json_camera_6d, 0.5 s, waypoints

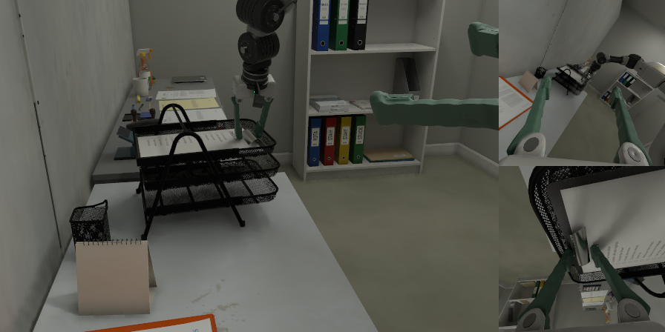R -2 -93 1224, -9 75 65, -96 10 -25, 37. L 180 -90 445, -47 -25 85, 79 -55 28, 124. Camera 561, -1 -93 -36
{"right": {"position": [-0.002, -0.093, 1.224], "rotation": [0.253, 0.653, -0.713, -0.963, 0.100, -0.251], "gripper": 0.037}, "left": {"position": [0.180, -0.090, 0.445], "rotation": [-0.392, -0.799, -0.456, 0.791, -0.546, 0.276], "gripper": 0.124}}

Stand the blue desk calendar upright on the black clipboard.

{"right": {"position": [-0.005, -0.135, 1.205], "rotation": [0.253, 0.653, -0.714, -0.963, 0.097, -0.252], "gripper": 0.037}, "left": {"position": [0.180, -0.091, 0.445], "rotation": [-0.392, -0.799, -0.456, 0.791, -0.545, 0.276], "gripper": 0.124}}
